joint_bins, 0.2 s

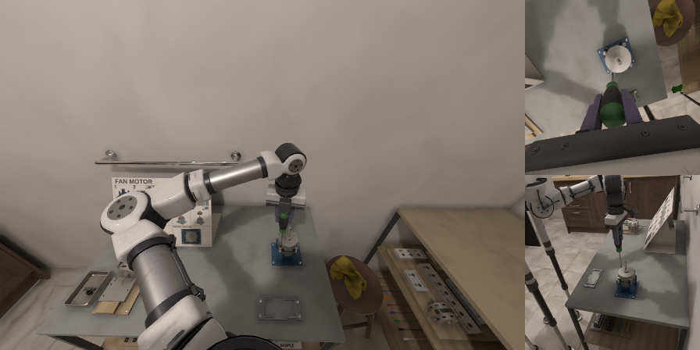R joints -35 95 76 120 78 99 117, 608 -175 261, 0 0 -100, -41 -91 0, 29. Torso joints 660. Base. Camera 256 -20 707, 79 -19 -58, -23 -97 0

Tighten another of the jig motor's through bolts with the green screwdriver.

128 137 126 124 119 126 70 0 128 128 128 128
